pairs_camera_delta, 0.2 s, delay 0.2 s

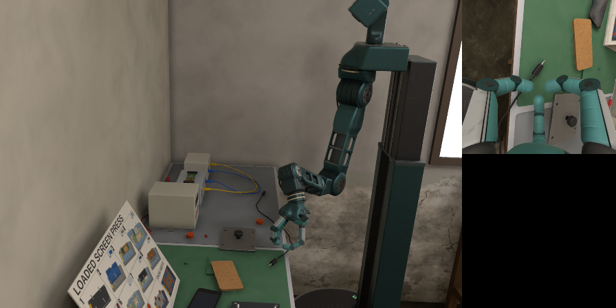R 154 300 1433, -45 89 -9, -86 -41 30, 21, tips 0 -19 136, 16 9 137, -16 9 137. Base. Camera 791, 3 -95 -33

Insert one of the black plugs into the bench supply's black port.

position x=+8 y=+6 z=+0 rotation rx=+1.1 ry=-2.8 rz=-0.8 grip=+1 thumb thumb_x=+0 thumb_y=+0 thumb_z=+0 index index_x=+0 index_y=+0 index_z=+0 middle middle_x=+0 middle_y=+0 middle_z=+0 | base forward=+0 left=+0 turn_left=+0.0
